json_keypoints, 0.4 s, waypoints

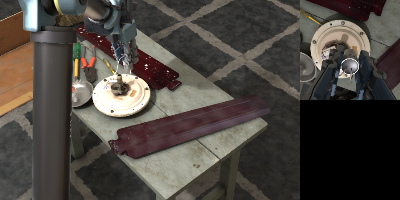R 292 745 671, 7 11 -99, 81 -59 -1, 26. Camera 506 -399 1643, -9 70 -71, 100 9 -4
{"arm": {"points": [283.6, 731.2, 789.8, 273.1, 758.4, 671.2, 310.4, 731.1, 670.6]}}

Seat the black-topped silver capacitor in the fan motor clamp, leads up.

{"arm": {"points": [237.7, 697.2, 761.6, 236.8, 717.2, 642.8, 254.9, 708.0, 642.9]}}
